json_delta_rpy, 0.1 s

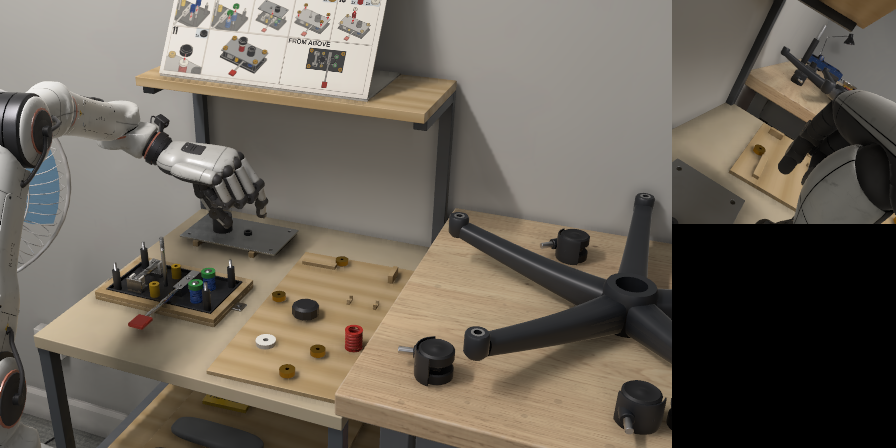R 725 -3 107, 21 -36 -91, 15 -91 39, 36, tips 22 25 177, 22 103 178, 9 61 105, -14 57 93, -30 55 84. Base. Camera -494 -785 785, 81 39 -44, 43 -90 1

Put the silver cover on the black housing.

{"arm": {"position": {"x": 9.1, "y": 16.1, "z": -2.6}, "rotation": {"roll": 1.5, "pitch": -0.6, "yaw": -0.1}, "grip": 0.23, "thumb": {"thumb_x": -1.0, "thumb_y": 1.8, "thumb_z": -0.2}}}
